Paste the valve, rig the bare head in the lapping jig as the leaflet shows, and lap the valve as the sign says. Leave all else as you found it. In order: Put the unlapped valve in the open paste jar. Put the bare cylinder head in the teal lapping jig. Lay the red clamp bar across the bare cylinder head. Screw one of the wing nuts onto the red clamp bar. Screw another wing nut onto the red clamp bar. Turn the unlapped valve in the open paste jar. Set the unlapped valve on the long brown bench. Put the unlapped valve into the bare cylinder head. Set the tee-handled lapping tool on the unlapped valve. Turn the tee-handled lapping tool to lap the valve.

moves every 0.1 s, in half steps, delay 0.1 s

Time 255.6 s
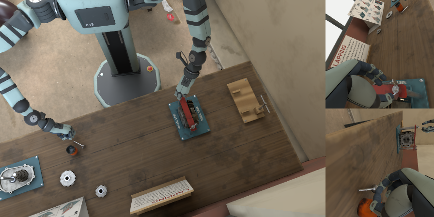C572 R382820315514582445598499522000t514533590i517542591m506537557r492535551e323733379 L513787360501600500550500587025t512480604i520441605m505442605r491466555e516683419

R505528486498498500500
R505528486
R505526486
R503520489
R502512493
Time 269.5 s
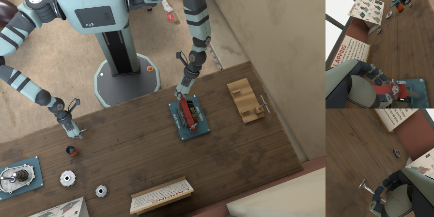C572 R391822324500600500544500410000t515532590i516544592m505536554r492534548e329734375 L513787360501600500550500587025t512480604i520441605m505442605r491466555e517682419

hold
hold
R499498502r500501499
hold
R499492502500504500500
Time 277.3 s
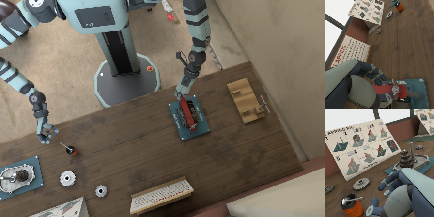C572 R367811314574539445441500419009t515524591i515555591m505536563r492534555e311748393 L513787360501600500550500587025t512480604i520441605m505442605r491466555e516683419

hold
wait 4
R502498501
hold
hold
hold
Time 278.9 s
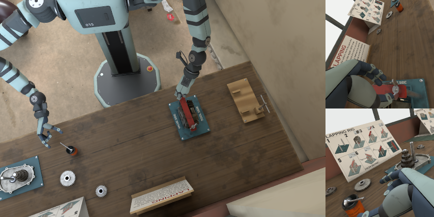C572 R367811314575538445441500419053t515495604i513586605m505536563r492534555e311748393 L513787360501600500550500587025t512480604i520441605m505442605r491466555e516683419

Ri500502499
hold
R502500501t500503501i500497501
R504500499500502502500t500507501i500495500e502506500
R507500496t500510501i500492500
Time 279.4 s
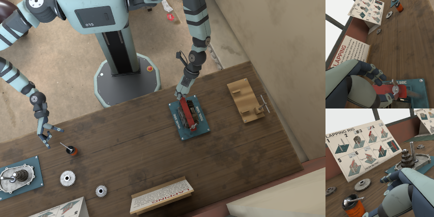C572 R367811314575538445441500420057t513491604i513585605m505536563r492534555e311748393 L513787360501600500550500587025t512480604i520441605m505442605r491466555e516683419

R509502496t500512501i500491500
R513502495t500511500i500493499
R513504495t500511500i500493499
R511504493t500510500i500492500
R511502493t500510500i500490500
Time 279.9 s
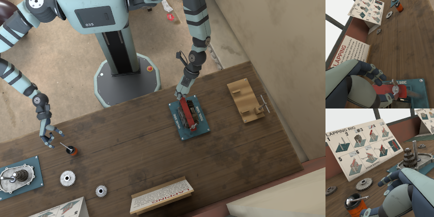C572 R370812312574539445440500420034t513507605i513572605m505536563r492534555e313750392 L513787360501600500550500587025t512480604i520441605m505442605r491466555e517683419

R511502495t500509500i500489500
R511502495t500509500i500489500
R509502496t500509500i500495500
R509502496t500503500i500495500
R507502496t500504500
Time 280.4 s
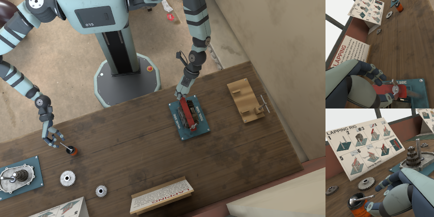C572 R372813310574539445440500420014t513520605i513559606m505536563r492534555e315751389 L513787360501600500550500587025t512480604i520441605m505442605r491466555e517683419

R505502497t500503499i500494499m500500499
R505500497t500501500i500499500m500501500
R506500499t500501500
R506500499t499500500
R504500499
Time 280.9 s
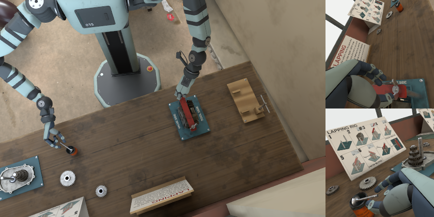C572 R374814309574539445440500420011t513523605i513556606m505537562r492534555e317751388 L513787360501600500550500587025t512480604i520441605m505442605r491466555e517683419

hold
hold
R500498502
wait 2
Rt500504500i500496500
Rt500505500i500494500
Rt500505500
Rt500505500i500494500
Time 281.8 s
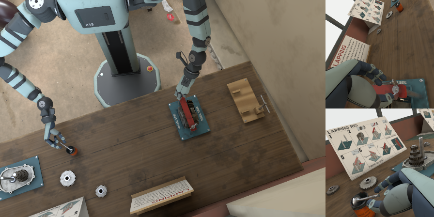C572 R374814308574539445440500420007t512526605i513553606m505537563r492534555e317751387 L513787360501600500550500587025t512480604i520441605m505442605r491466555e517683419

Rt500504500i501494500
Rt500504500i501494500
Rt500505500i501494499
Rt500505500
Rt501504498i501494498m500499499
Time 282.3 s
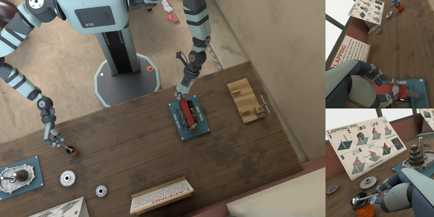C572 R374814308574539445440500420000t513531605i514546606m505537563r492534555e317751387 L513787360501600500550500587025t512480604i520441605m505442605r491466555e517683419

Rt501506498i501493498m500500497r500500498
hold
Ri501494498m500500497r500500497
Rm500500497
Rt501506498i501494498r500500498
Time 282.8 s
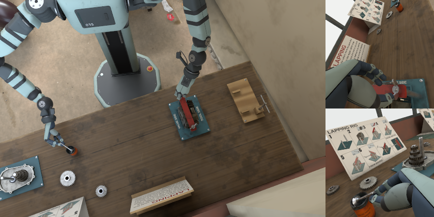C572 R374814308574539445440500420000t513533604i514542605m505537559r492534553e317751387 L513787360501600500550500587025t512480604i520441605m505442605r491466555e517683419

Rm500500497r500500498
Rr500500498
Rr500501498
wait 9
Rt500505499i500496499
Rt500499499i499503500m500500503r500499502
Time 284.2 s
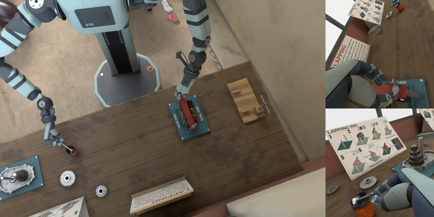C572 R374814308574539445440500420000t513533604i514541605m505537556r492535550e317751387 L513787360501600500550500587025t512480604i520441605m505442605r491466555e517683419

Rt500492500i498511501m500500505r500499505
Rt500491500i498516501m500500506r500499505
Ri498514500r500500504
hold
Ri500503499
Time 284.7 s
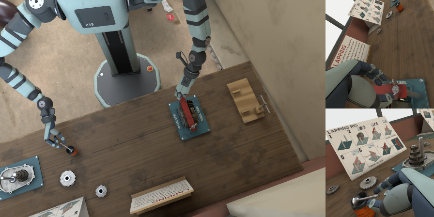C572 R374814308574539445440500420008t512524605i513554606m505537562r492534555e317751387 L513787360501600500550500587025t512480604i520441605m505442605r491466555e517683419

hold
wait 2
R497498505
R492494508
R484490512
R482488517
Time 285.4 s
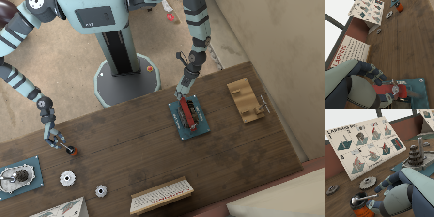C572 R374814309574539445440500420010t512524605i513555605m505537562r492534555e316751388 L513787360501600500550500587025t512480604i520441605m505442605r491466555e517683419

R482490517
R485490514
R490492509
hold
hold
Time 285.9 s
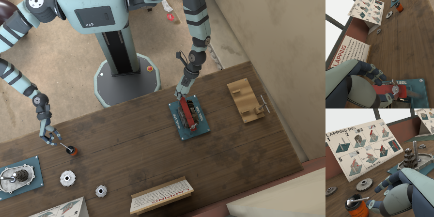C572 R370812312574539445440500420010t512524605i513555605m505537562r492534555e313749391 L513787360501600500550500587025t512480604i520441605m505442605r491466555e517683419

hold
Rt500499500i500502501m500500501
Rt500492501i500510502m499500510
Rt500480502i502520502m499507527
Rt500471499i505528499m498531539
Rt501473497i505523497m500550533
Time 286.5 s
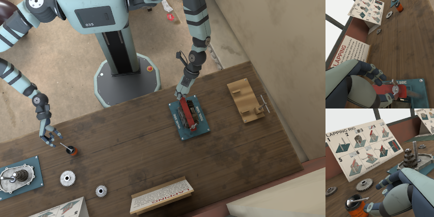C572 R370811312574539445440500420030t512511607i514570608m504538580r492534555e313749391 L513787360501600500550500587025t512480604i520441605m505442605r491466555e517683419

Ri503515497m501540517
Ri503506498m501526503
Rm501512499
hold
hold
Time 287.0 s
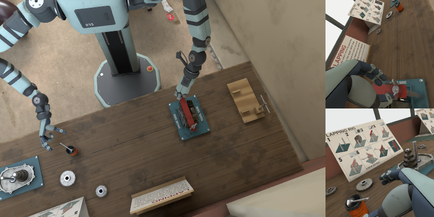C572 R370812312574539445440500420081t513490603i519589604m505589605r492534555e313749391 L513787360501600500550500587025t512480604i520441605m505442605r491466555e517683419

hold
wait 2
R501494504500498510500t500506501i500496501m500499500
R499488506500496518500t500510501i500492501m500495500
R501490504493492520500t499512501i500489501m500492500
R502498501484488518500t499512500i500489500m500490500
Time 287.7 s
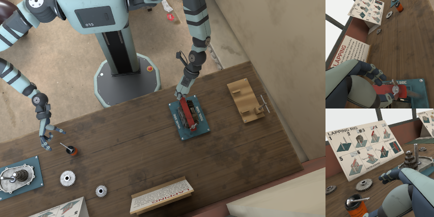C572 R369810312571544446442495419076t513496604i519583605m505587605r492534555e312747392 L513787360501600500550500587025t512480604i520441605m505442605r491466555e517683419

R506502499480486517500t500512500i501489500m500489500
R506502499478484518500t500512500i501489500m500489500
R506502499476484518500t500512500i500489500m500488500
R506502499475484516500t500512500i500489500m500488500
R506502499477486514500t500511500i500489500m500488500
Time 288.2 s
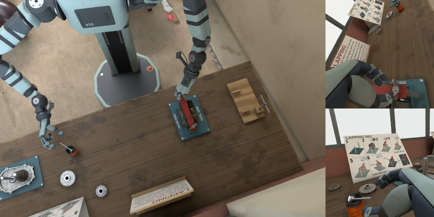C572 R370811312571546447454473415045t513512604i520568605m505572605r492534555e315751389 L513787360501600500550500587025t512480604i520441605m505442605r491466555e517683419

R506502499481488513500t500509500m500489500
R508502498486492510500t500502500i500495500
R507502496491496506500t500502500i500496500m500495500
R507504496497498503500t500499500i500499500m500499500
R507502496t500505499i499497499m500498499r500500499
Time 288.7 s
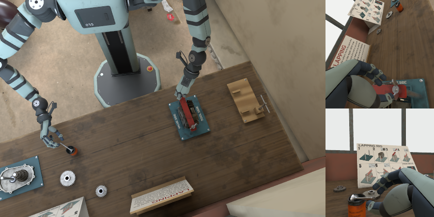C572 R372812310571545446466456417022t513522604i520556605m505557605r492534555e319755387 L513787360501600500550500587025t512480604i520441605m505442605r491466555e517683419

R505502497t500501500i500499500m500498500r500499500
R506502499t500501500i500499500m500499500
R506500499t501504499i500497499m500497499r500500499
R504500499t500499500i500501500m501500500r499500500
R502500500t500503500i500499500m500498500
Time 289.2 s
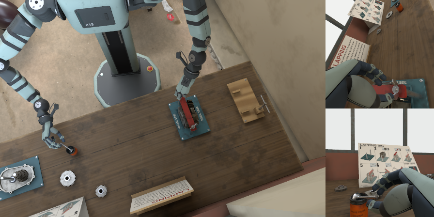C572 R374813309571545446466456417018t513524604i520554605m505555605r492533555e320756386 L513787360501600500550500587025t512480604i520441605m505442605r491466555e517683419

Rt500498501i500502501m500500501r500500501
Rt500502500i500499500m500499500
Rt500498500i500501500m500501500
Rt500499500
hold
Rt500501500i500499500m500499500
R500500502498500500500t500504500i500496500m500495500
hold
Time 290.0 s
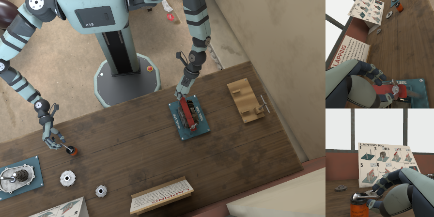C572 R374813309571545446466455417015t513525604i520553605m505554605r492534556e321756386 L513787360501600500550500587025t512480604i520441605m505442605r491466555e517683419

Ri500496500m500495500
R499498502t500503500i500496500m500495500
Rt500503500i500496500m500495500
Rt500503500i500495500m500495500
Rt500503500i500495500m500495500
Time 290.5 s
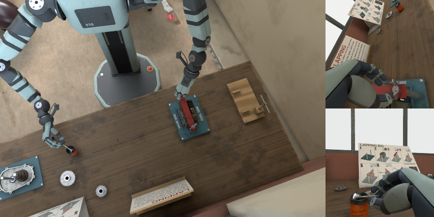C572 R374813309571545446466455417004t513530604i520547605m505546605r492534556e321756386 L513787360501600500550500587025t512480604i520441605m505442605r491466555e517683419

Rt500504500i500495500m500496500
Ri500496500
R500496502t500504500
R502494501500500502500t500501499
R502492501503500505500t500504498i499497498m500497498r500500499
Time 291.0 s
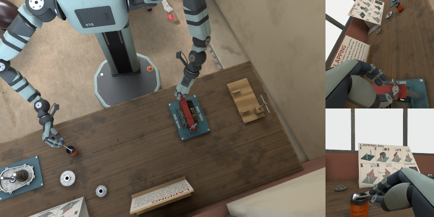C572 R374813309571545446466455417000t513534604i520543606m505542605r492534556e321756386 L513787360501600500550500587025t512480604i520441605m505442605r491466555e517683419

R502492501506500509500t500505498i499497498r500500497
Rt500505498m500496498
Ri499498500
Rm499497499r500500498
Ri499497499r500500498
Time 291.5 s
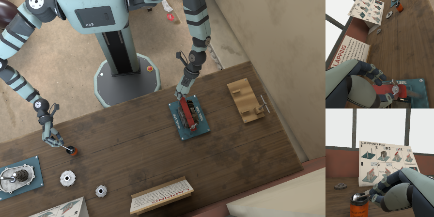C572 R374812309569550447468456416000t513535603i520542605m506541605r492534553e319753386 L513787360501600500550500587025t512480604i520441605m505442605r491466555e517683419

Rr500500498
R499496502r500500498
R495494505r500501498
R489494507t500502500i500499500m500499500
R486492510
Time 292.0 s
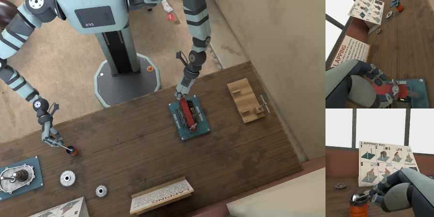C572 R374812309569550447468456416000t513535603i520541605m505541605r492534550e319753386 L513787360501600500550500587025t512480604i520441605m505442605r491466555e517683419

R484490510r500500501
R484490512i499498499
R484490510
R486492510t501506498i499497498m500498498
R491494506i499497499r500501499
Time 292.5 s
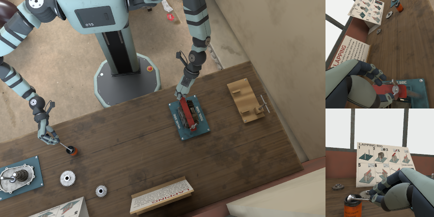C572 R370810311569550447468456416000t512535604i520541605m505541605r492535550e316751388 L513787360501600500550500587025t512480604i520441605m505442605r491466555e517683419

hold
Rr500501498
hold
Rm500498499
Rt500499500i500504501m500496497
Rt499485503i500520503m499491487r500499501
Rt499470503i497536502m499490472r500499504
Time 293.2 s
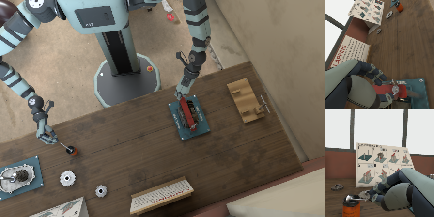C572 R369810312569550447468456416000t513535604i520542605m505541604r492536548e315750389 L513787360501600500550500587025t512480604i520441605m505442605r491466555e517683419

Rt498464501i494541498m499496464r500498505
Rt501469498m501503473r500499506
Rt501478496i495515496
hold
Rm501502497
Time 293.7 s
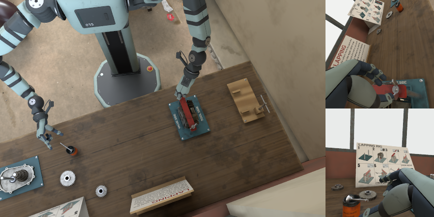C572 R369810312569550447468456416053t513495605i514586605m505535565r492534555e315750389 L513787360501600500550500587025t512480604i520441605m505442605r491466555e517683419

hold
R500498502502500501500t500506501i500497501
R502494501505502505500t500509499i500494501
R502488500510506508500t500512495i500491498e488478509
R504482499518510514500t500512489i500490493
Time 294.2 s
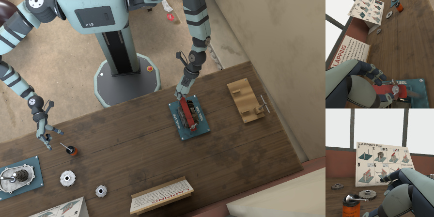C572 R369809312568551448468457416054t513495604i513586605m506537562r492534555e315749389 L513787360501600500550500587025t512480604i520441605m505442605r491466555e517683419

R506478499525514519500t500511488i500490489
R510474498528514522500t500511491i500490489
R510474498528514522500t500510495i500490492
R510476498528516522500t501510498i501490496
R509480496528516522500t501509499i501491499
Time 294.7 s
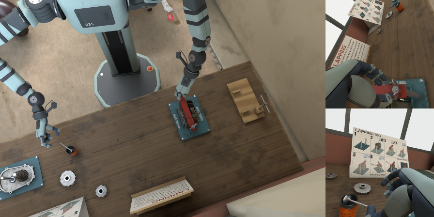C572 R370805311553571454464470412027t513513591i513568593m506537562r492534555e311738392 L513787360501600500550500587025t512480604i520441605m505442605r491466555e517682419

R509484496529516524500t501510500i501490500
R509492496530516523500t501507500i501495500
R511500493530516523500i501495500
R513510493530516523500t500497500i500498500
R515516492529516524500t499496499i500495499m500500498r500500499
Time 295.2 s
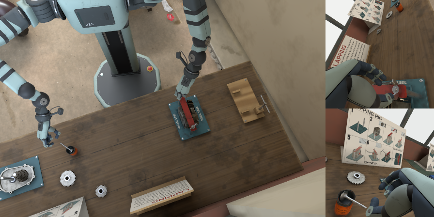C572 R372803310532589468456484412009t514525591i515557591m506537562r492534555e320727383 L513787360501600500550500587025t512480604i520441605m505442605r491466555e517682419

R515522492529516524500t500497500i500498500m499500500r500500501
R515522492530516523500t500502500i500499500r500500501
R513522493530516521500t500501500i500499500m500500501r500500501
R513522493526514520500i500501500
R513520493521512518500t500502500
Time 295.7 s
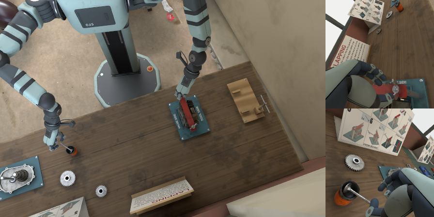C572 R375808307510599490445497416009t514523591i515553591m505537562r492534556e343724369 L513787360501600500550500587025t512480604i520441605m505442605r491466555e517682419

R511518495t500502499i500498499r500500499
R506514499505502503500t501504499i501496499m500500497r500500497
R500508502t501500500i500500501m500500501r500500499
Rt500500501m500500501r500500501
hold
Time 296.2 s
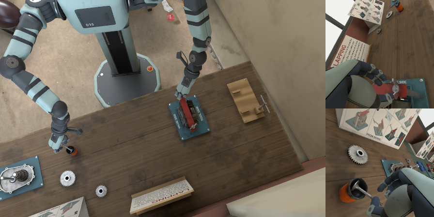C572 R377812306502600500441501419006t515525590i515551591m506537561r492534554e354727365 L513787360501600500550500587025t512480604i520441605m505442605r491466555e517682419

Ri500501500r500500501
hold
hold
R497498503
hold
hold
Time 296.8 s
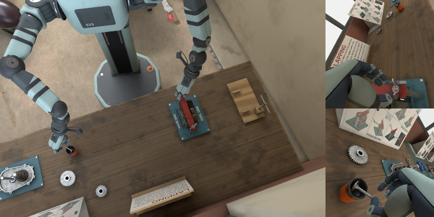C572 R377812306502600500441501419008t514525591i515554592m505537562r492534556e354727365 L513787360501600500550500587025t512480604i520441605m505442605r491466555e517682419

hold
R498506500499500502500
R498512500
R499516502
R499514502
R499514502
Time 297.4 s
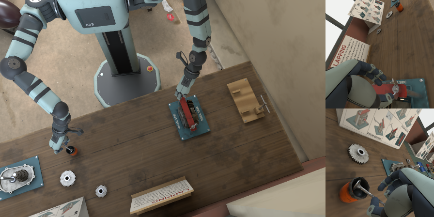C572 R377815306501600499441500419008t514525591i515554592m505537562r492534556e355729365 L513787360501600500550500587025t512480604i520441605m505442605r491466555e517682419

R499512502
R499508502
R499506502
hold
hold
